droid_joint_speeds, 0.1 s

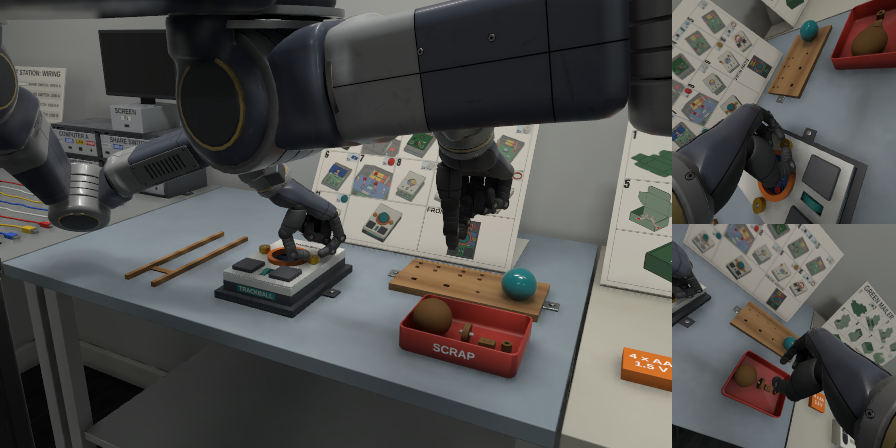R joints 97 100 -88 133 74 -56 45, 370 -294 153, 0 0 -100, 100 0 0, 12, tips 15 28 124, 15 66 126, 6 44 74, -10 40 66, -21 39 59. L joints 19 49 -76 106 31 -80 34, 427 -50 49, 0 0 -100, -79 62 0, 5, tips 19 -32 106, 18 -60 108, 7 -45 63, -10 -42 56, -22 -42 51. Torso joints 519. Base. Camera -270 -466 382, 83 45 -32, 48 -88 0

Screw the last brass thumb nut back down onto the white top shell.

[-0.01, 0.00, 0.00, 0.00, 0.00, 0.00, 0.00, 0.87, 0.000, 0.000, 0.000, 0.000, 0.000, 0.000, 0.000, 0.000, 0.000, 0.000, 0.000, 0.000, 0.000, 0.000, 0.000, 0.00, 0.00, 0.00, 0.00, 0.00, 0.00, -0.01, 1.00, 0.000, 0.000, 0.000, 0.000, 0.000, 0.000, 0.000, 0.000, 0.000, 0.000, 0.000, 0.000, 0.000, 0.000, 0.000, 0.000, 0.000, 0.000, 0.00]
